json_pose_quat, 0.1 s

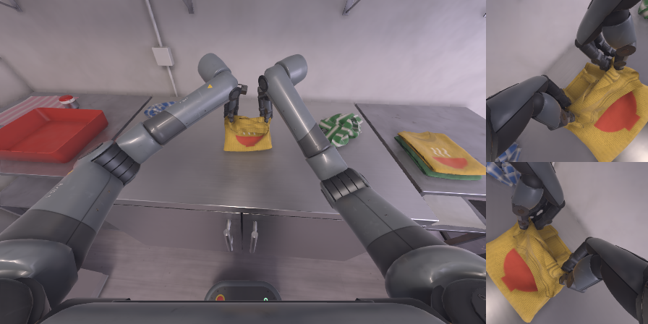R 701 -89 107, -8 -3 -100, 94 34 -8, 1, tips 16 34 124, 24 51 125, 6 54 126, -13 48 121. L 703 44 107, -7 2 -100, -97 24 8, 3, tips 17 -35 124, 24 -55 125, 6 -54 125, -13 -48 121. Base. Head 0 49. Camera 129 0 483, 66 0 -75, 0 -100 0
{"right": {"position": [0.701, -0.089, 0.107], "rotation": [0.023, -0.575, -0.817, 0.033], "gripper": 0.001, "thumb": [0.016, 0.034, 0.124], "index": [0.024, 0.051, 0.125], "middle": [0.006, 0.054, 0.126], "ring": [-0.013, 0.048, 0.121]}, "left": {"position": [0.703, 0.044, 0.107], "rotation": [0.024, 0.615, -0.787, -0.030], "gripper": 0.003, "thumb": [0.017, -0.035, 0.124], "index": [0.024, -0.055, 0.125], "middle": [0.006, -0.054, 0.125], "ring": [-0.013, -0.048, 0.121]}, "base": [0.000, 0.000, 0.000], "head": [0.000, 0.849]}

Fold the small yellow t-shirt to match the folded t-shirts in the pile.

{"right": {"position": [0.715, -0.090, 0.090], "rotation": [0.023, -0.575, -0.817, 0.039], "gripper": 0.000, "thumb": [0.022, 0.072, 0.106], "index": [0.022, 0.029, 0.115], "middle": [0.006, 0.040, 0.119], "ring": [-0.012, 0.048, 0.121]}, "left": {"position": [0.716, 0.045, 0.090], "rotation": [0.021, 0.616, -0.787, -0.032], "gripper": 0.000, "thumb": [0.022, -0.072, 0.106], "index": [0.022, -0.034, 0.115], "middle": [0.006, -0.043, 0.119], "ring": [-0.012, -0.048, 0.121]}, "head": [-0.002, 0.849]}
